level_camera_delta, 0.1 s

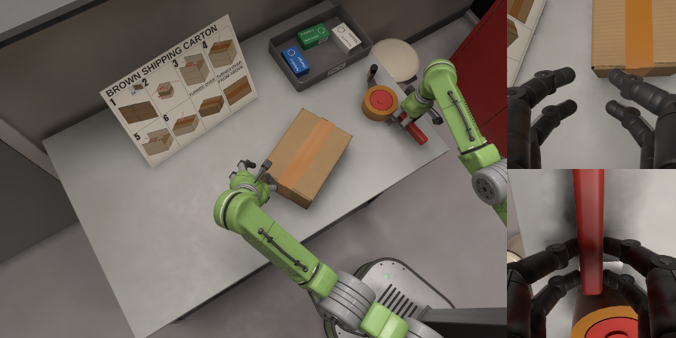R 507 1188 587, 0 100 0, -82 0 -58, 16, tips 18 -16 145, 18 15 145, -18 15 145, -18 -16 145. L 24 1008 329, 17 81 56, 82 20 -54, 30, tips 18 23 147, 18 -23 147, -18 -23 147, -18 23 147. Base. Camera 2076, 2 94 33, 100 -2 0

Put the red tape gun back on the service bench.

R499501500500500500485t500510496i501484493m501484493r501517493 L500500500500500500500t500500500i500500500r500500500 B500500500
